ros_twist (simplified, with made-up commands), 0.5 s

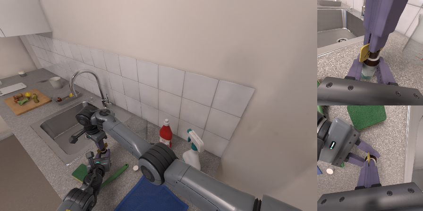R 720 -177 117, 0 0 -100, 99 15 0, 1. L 723 -181 55, 73 -58 -34, -62 -78 0, 34. Base. Camera 219 -64 693, 54 -59 -60, -74 -67 0

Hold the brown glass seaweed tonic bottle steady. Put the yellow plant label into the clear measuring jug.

right_twist: {linear: {x: 0.000, y: 0.000, z: 0.000}, angular: {x: 0.00, y: 0.00, z: 0.00}}
right_gripper: {position: 0.000}
left_twist: {linear: {x: 0.000, y: 0.000, z: 0.000}, angular: {x: 0.00, y: 0.00, z: 0.00}}
left_gripper: {position: 0.000}
cmd_vel: {linear: {x: 0.000, y: 0.000}, angular: {z: 0.000}}
